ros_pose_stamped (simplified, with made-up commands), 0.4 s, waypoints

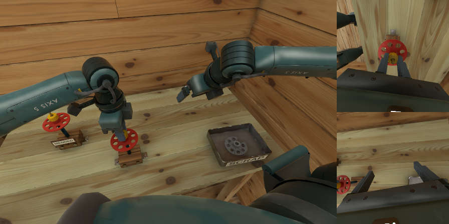R 432 -287 1027, 56 0 -83, 0 -100 0, 110. L 427 -27 963, 1 -1 -100, 94 -35 1, 24. Base. Head -25 46. Camera 103 -34 1353, 64 -30 -71, -42 -91 0
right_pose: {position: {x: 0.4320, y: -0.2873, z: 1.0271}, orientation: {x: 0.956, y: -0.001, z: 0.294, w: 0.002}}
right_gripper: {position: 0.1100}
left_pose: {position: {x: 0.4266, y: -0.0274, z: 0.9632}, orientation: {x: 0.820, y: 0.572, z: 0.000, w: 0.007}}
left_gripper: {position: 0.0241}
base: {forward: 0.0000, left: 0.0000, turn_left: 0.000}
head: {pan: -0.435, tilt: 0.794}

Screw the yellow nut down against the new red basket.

right_pose: {position: {x: 0.4320, y: -0.2870, z: 1.0271}, orientation: {x: 0.956, y: -0.001, z: 0.294, w: 0.002}}
left_pose: {position: {x: 0.4259, y: -0.0270, z: 0.9632}, orientation: {x: 0.954, y: 0.300, z: 0.002, w: 0.003}}
left_gripper: {position: 0.0004}
